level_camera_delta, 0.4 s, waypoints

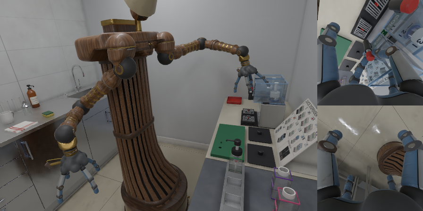R -449 638 676, 0 100 0, 49 0 87, 195, tips 0 -110 179, 109 0 179, 0 109 179, -109 0 179. L 667 410 1279, 23 96 -16, 58 -1 81, 20, tips 0 19 178, 115 0 177, 0 -20 177, -115 0 177. Base. Camera 695, -3 36 93, 100 9 0

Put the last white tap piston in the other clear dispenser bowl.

R500501499t500500500i500500500m500500500r500500500 L499515500499500501485t500485492i500500500m500521487r500500500 B499500500
